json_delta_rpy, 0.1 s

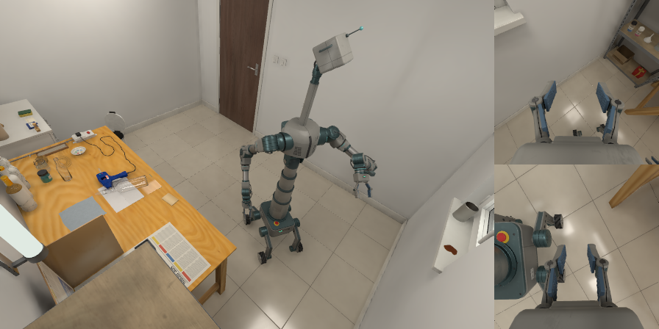R 63 -336 577, 42 0 -91, 1 -100 0, 38. L 511 160 1202, 78 -15 -61, -20 -98 0, 70. Base. Camera 1072 -844 2193, -67 30 -68, 33 94 9

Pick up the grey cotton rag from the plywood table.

{"right": {"position": {"x": 0.1, "y": -0.4, "z": -0.2}}, "left": {"position": {"x": 0.2, "y": -0.8, "z": 0.0}}, "base": {"forward": -19.6, "left": -22.0, "turn_left": -1.7}}
